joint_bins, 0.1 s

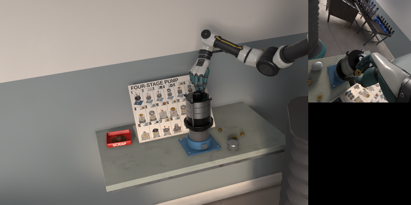R joints 40 39 67 69 -105 -75, 495 -432 281, 0 0 -100, 30 95 0, 19, tips 15 29 125, 24 63 125, 6 63 125, -10 41 66, -21 39 60. Torso joints 446. Base. Camera 247 947 880, 31 -85 -43, -95 -30 -9

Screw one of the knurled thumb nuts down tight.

115 134 144 132 144 153 0 129 135 125 128 125 127 128 125 126 128 128 127 128 128 127 128 128 128 128
